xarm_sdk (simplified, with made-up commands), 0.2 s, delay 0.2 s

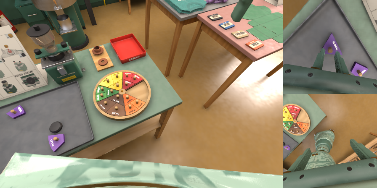R 361 -197 1285, 0 0 -100, 0 -100 0, 110. L 234 739 857, 1 -1 -100, 93 -38 2, 28. Base. Camera 122 5 1397, 53 4 -85, 8 -100 0
right.set_servo_cartesian([361.4, -197.0, 1285.1, -180.0, 0.2, 0.1])
right.set_gripper_position(850)
left.set_servo_cartesian([234.4, 739.3, 857.3, 179.0, 0.4, 67.9])
left.set_gripper_position(216)
base.move(0.0, 0.0, 0.0)

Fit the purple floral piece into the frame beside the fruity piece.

right.set_servo_cartesian([361.6, -197.2, 1285.0, -180.0, 0.2, 0.1])
left.set_servo_cartesian([235.8, 740.0, 834.5, 179.0, 0.3, 67.9])
base.move(-0.1, 0.0, 0.0)
